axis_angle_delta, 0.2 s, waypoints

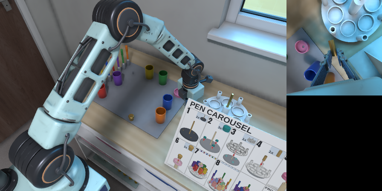R 587 -147 63, 12 -6 -99, -39 -92 0, 20. Base. Camera -7 -331 822, 53 40 -74, 57 -82 -4

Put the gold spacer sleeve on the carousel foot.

position: -0.1 -0.5 5.8; rotation: 0.13 0.60 0.79 24.6; gripper: 1.6
base: 0.1 0.0 0.1
